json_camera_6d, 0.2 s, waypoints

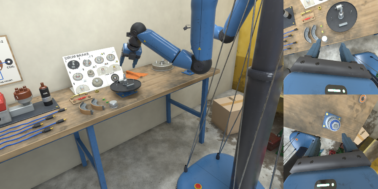R 415 -382 1515, 3 84 54, 42 -50 75, 70. L -79 -169 1059, -29 57 77, 95 9 29, 62. Base. Camera 569, -8 -90 -43
{"right": {"position": [0.415, -0.382, 1.515], "rotation": [-0.905, -0.210, 0.371, 0.425, -0.503, 0.753], "gripper": 0.070}, "left": {"position": [-0.079, -0.169, 1.059], "rotation": [-0.100, -0.818, 0.567, 0.953, 0.085, 0.290], "gripper": 0.062}, "base": [0.000, 0.000, 0.000]}

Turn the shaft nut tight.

{"right": {"position": [0.431, -0.376, 1.473], "rotation": [-0.904, -0.297, 0.307, 0.426, -0.576, 0.698], "gripper": 0.072}, "left": {"position": [-0.079, -0.170, 1.058], "rotation": [-0.099, -0.818, 0.566, 0.953, 0.086, 0.291], "gripper": 0.062}, "base": [0.000, 0.000, 0.000]}
